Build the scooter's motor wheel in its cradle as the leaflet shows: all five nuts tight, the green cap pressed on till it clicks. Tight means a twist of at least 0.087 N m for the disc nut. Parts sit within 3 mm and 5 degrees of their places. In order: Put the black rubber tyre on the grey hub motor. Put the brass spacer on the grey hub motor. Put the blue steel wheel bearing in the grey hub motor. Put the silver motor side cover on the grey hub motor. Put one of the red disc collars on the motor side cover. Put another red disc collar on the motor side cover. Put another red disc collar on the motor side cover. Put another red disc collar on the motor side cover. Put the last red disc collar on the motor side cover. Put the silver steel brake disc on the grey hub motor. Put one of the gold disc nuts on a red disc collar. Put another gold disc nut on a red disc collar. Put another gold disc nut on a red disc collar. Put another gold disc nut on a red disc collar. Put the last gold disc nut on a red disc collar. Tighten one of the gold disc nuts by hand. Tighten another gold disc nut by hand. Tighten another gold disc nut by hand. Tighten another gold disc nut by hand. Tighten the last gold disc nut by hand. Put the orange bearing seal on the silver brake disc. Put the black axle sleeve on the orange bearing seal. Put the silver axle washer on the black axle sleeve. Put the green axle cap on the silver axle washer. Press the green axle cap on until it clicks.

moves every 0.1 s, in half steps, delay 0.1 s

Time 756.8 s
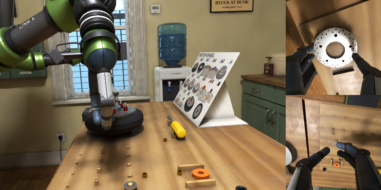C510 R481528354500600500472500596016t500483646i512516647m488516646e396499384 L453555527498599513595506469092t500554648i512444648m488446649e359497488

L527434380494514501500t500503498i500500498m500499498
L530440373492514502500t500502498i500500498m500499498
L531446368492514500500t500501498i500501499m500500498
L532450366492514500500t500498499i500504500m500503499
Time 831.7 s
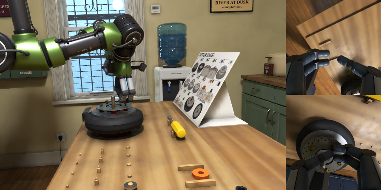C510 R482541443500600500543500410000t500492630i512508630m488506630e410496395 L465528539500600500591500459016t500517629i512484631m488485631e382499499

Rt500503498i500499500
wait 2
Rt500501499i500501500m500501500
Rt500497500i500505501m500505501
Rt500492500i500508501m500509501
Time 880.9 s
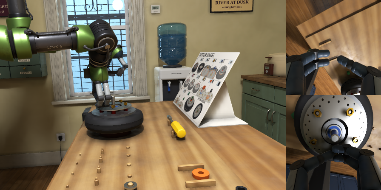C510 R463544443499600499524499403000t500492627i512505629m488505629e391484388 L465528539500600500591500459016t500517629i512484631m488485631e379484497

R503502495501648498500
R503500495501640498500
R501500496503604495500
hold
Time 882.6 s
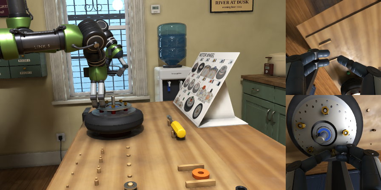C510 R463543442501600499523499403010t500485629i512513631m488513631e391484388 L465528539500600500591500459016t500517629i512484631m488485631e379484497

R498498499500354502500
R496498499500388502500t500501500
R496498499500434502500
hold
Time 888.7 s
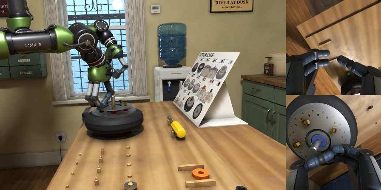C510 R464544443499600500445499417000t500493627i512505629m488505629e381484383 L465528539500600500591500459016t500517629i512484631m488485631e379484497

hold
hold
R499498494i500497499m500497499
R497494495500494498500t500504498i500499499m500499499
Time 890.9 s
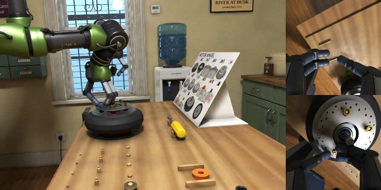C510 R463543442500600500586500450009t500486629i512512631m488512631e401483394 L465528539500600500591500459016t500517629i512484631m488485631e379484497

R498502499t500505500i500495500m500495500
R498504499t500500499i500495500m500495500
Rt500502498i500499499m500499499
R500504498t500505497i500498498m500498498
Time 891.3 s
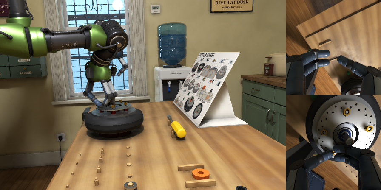C510 R463543442500600500586500450000t500490629i512507631m488507631e401483394 L465528539500600500591500459016t500517629i512484631m488485631e379484497

R500504498500518500500t500507496i500496497m500496497
R500504498500560500500
R501502498500604498500t500506497
R503502497500634498500t500506497
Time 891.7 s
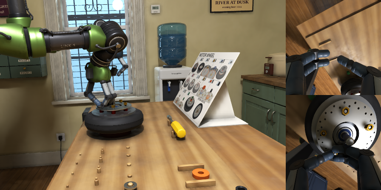C510 R463544442500600500577500436000t500492627i512504629m488505629e398483392 L465528539500600500591500459016t500517629i512484631m488485631e379484497

R503502497500646500500i500498499
R503502497502650500500
R503502495502648500500
R503500495503646497500
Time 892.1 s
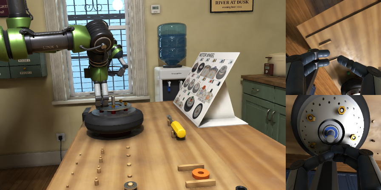C510 R463544443499600498508498400000t500493627i512504628m488504629e387484386 L465528539500600500591500459016t500517629i512484631m488485631e379484497

R502500493503632497500
R501500496503590497500
R499500496503548497500
hold
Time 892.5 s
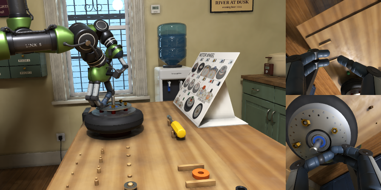C510 R464544443499600500445499417000t500493627i512503628m488504629e381484383 L465528539500600500591500459016t500517629i512484631m488485631e379484497

hold
hold
R497498495t500505498m500497499
R497494495500494500500t500503499i500499500m500499500
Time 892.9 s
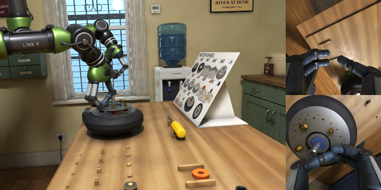C510 R464544443500600500441500419000t500494627i512503628m488504629e381484382 L465528539500600500591500459016t500517629i512484631m488485631e379484497

R494494493500458500500t500498500i500504501m500503500
R494496493500416500500t500494501i500508502m500508501
R495498495500382500500t500493502i500509502m500509502
R496500499502362500500t500494502m500508503
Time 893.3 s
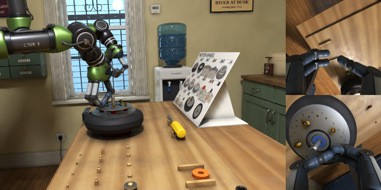C510 R464543442499600499464499407002t500489628i512508630m488508629e383484384 L465528539500600500591500459016t500517629i512484631m488485631e379484497

R496498501502354500500m500503502
R496498501502350501500m500501500
R496498499502350501500
R496498499500354502500
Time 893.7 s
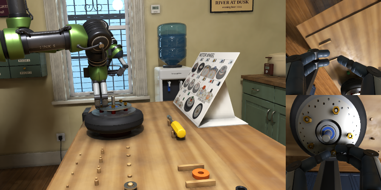C510 R463543442501600499543499410010t500485630i512513631m488513631e394484390 L465528539500600500591500459016t500517629i512484631m488485631e379484497

R496498499500388502500
R496498499501434504500t500501500
hold
hold
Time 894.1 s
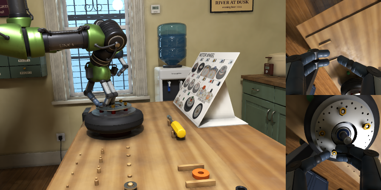C510 R463543442500600500585500448010t500486630i512513631m488513630e401483393 L465528539500600500591500459016t500517629i512484631m488485631e379484497

R498498499498498500500
hold
hold
Rt500505500i500495500m500495500
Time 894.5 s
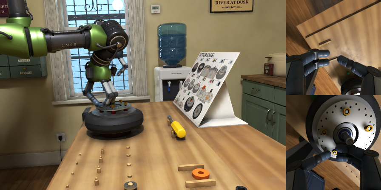C510 R463543442500600500586500450009t500486630i512513631m488513630e402483394 L465528539500600500591500459016t500517629i512484631m488485631e379484497

R498502499
Rt500505500i500495500m500495500
R498504499i500495500m500495500
Ri500499500m500499500
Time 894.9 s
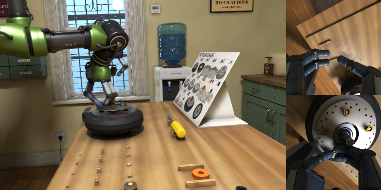C510 R463543442500600500586500450000t500491630i512508631m488508631e401483394 L465528539500600500591500459016t500517629i512484631m488485631e379484497

R500504498500508500500t500503497i500498498m500498498
R500506498500546500500t500506496i500497497m500497497
R502504500500592500500t500507495i500496497m500496497
R502502500500628498500i500496498m500496498
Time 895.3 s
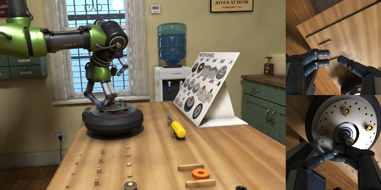C510 R463544442500600500580500440000t500492628i512506629m488506629e399483392 L465528539500600500591500459016t500517629i512484631m488485631e379484497

R504502499501644498500t500506497
R503502497501648498500
R503502497502650500500
R503502495502648500500
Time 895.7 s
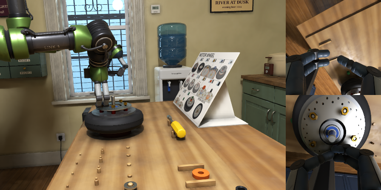C510 R463544443500600498514498401000t500493627i512505629m488506629e388484387 L465528539500600500591500459016t500517629i512484631m488485631e379484497

R501500496503640497500
R501500496503604497500
hold
R499502496503524497500
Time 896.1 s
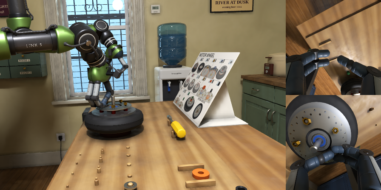C510 R464544443499600499446499416000t500493627i512504629m488506629e381484383 L465528539500600500591500459016t500517629i512484631m488485631e379484497

R497502497
Rt500502500i500501501m500500501
hold
R497500497t500501500
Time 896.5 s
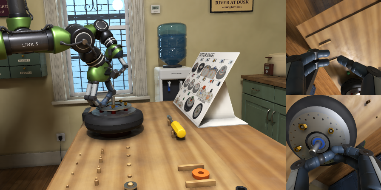C510 R464543443500600501441500419000t500493628i512504629m488506629e381484382 L465528539500600500591500459016t500517629i512484631m488485631e379484497

R497498495t500498500i500504501m500502501
R497496495498482500500t500495501i500507502m500505501
R495496495498442500500t500494501i500508502m500506501
R495498497500402500500t500495501i500507502m500506501
R496498501502372500500i500503500
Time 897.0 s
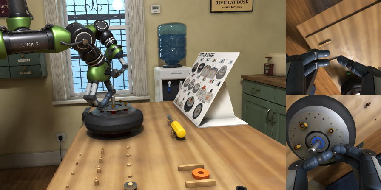C510 R464543442500600499455499411006t500488629i512511630m488511630e382484383 L465528539500600500591500459016t500517629i512484631m488485631e379484497

R496498501502358500500t500499500i500501500m500501500
R496498501502352500500
R496498501502352501500
R496498499500352502500
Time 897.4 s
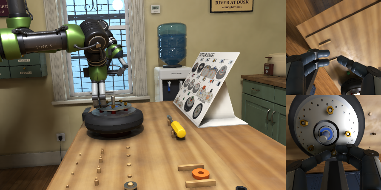C510 R463543442501600499531499405009t500486629i512513630m488513631e392484389 L465528539500600500591500459016t500517629i512484631m488485631e379484497

R498496499500364502500
R496496499500406502500
hold
R498498499499482502500
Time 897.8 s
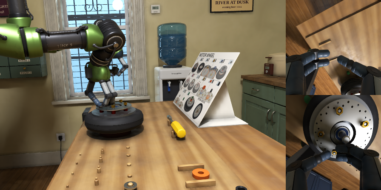C510 R463543442501600501584500446009t500486629i512513630m488513631e401483393 L465528539500600500591500459016t500517629i512484631m488485631e379484497

hold
hold
R497502497t500502500i500498500m500498500
Rt500505500i500495500m500495500
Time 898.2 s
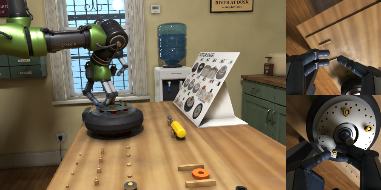C510 R463543442500600500587500450009t500486629i512513630m488513631e401483394 L465528539500600500591500459016t500517629i512484631m488485631e379484497

R497504497m500495500
Rt500505500i500495500m500495500
R500504498t500499500i500495500m500495500
R500504498500508500500t500501499i500499499m500499499
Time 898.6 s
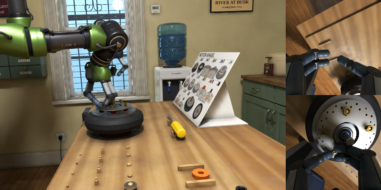C510 R463543442500600500587500450000t500491630i512508631m488507631e401483394 L465528539500600500591500459016t500517629i512484631m488485631e379484497

R500504498500546500500t500503498i500499498m500499498
R500504500500590500500
R502504500500626500500i500498499m500499499
R501502498500642500500t500503499
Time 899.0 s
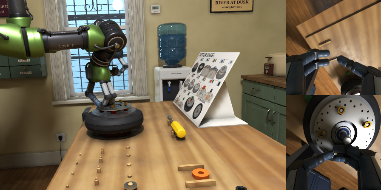C510 R463544442500600500569500428000t500491628i512507629m488506629e396484391 L465528539500600500591500459016t500517629i512484631m488485631e379484497

R501502498500646500500
R501502496501648498500
R501502496501646498500
R501502496501638498500
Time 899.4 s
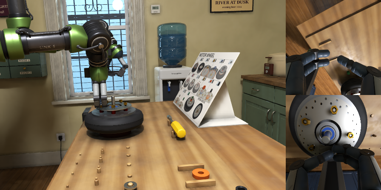C510 R463544442499600498495498400000t500492628i512506629m488506629e385484385 L465528539500600500591500459016t500517629i512484631m488485631e379484497

R501502498503602497500
hold
R499502496503524497500
hold
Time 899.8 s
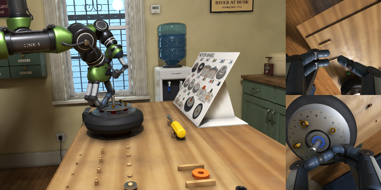C510 R464544443499600500445500416000t500492628i512505629m488507629e381484383 L465528539500600500591500459016t500517629i512484631m488485631e379484497

hold
hold
R497498497i500501501m500499500
R497494495t500498500i500504501m500503500
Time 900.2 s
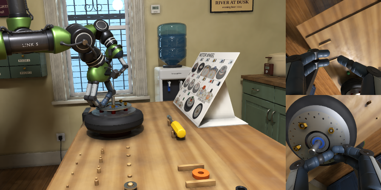C510 R464544443500600500444500417000t500492628i512505629m488507629e381484382 L465528539500600500591500459016t500517629i512484631m488485631e379484497

Rt500494501i500508501m500507501
Rt500493501i500509501m500508501
Rt500493501
Rt500497501
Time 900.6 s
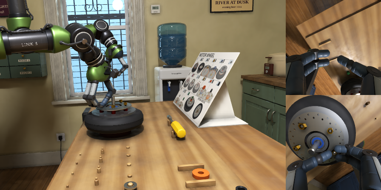C510 R464543442500600500443500418010t500486629i512513630m488513630e380484382 L465528539500600500591500459016t500517629i512484631m488485631e379484497

Rt500499500
hold
hold
R498498500500474500500
R498498500500446500500
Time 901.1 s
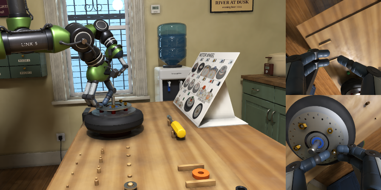C510 R464543442500600500444500417014t500484629i512515630m488515631e380484382 L465528539500600500591500459016t500517629i512484631m488485631e379484497

R498498500500424500500
R498500499500418500500
R496500499500416500500
R498498499500414500500
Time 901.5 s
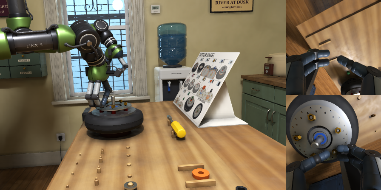C510 R463543442500600500480500402014t500484629i512515630m488515631e384484385 L465528539500600500591500459016t500517629i512484631m488485631e379484497

R496498499500414500500
R498498499502414500500
R496500499500414502500
R498498499500418502500
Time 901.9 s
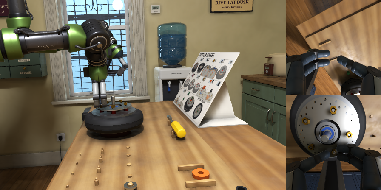C510 R463543442501600500528500404014t500484629i512515630m488515631e391484388 L465528539500600500591500459016t500517629i512484631m488485631e379484497

R497498497500442502500
R497498495
R494498493500488500500
R494500493
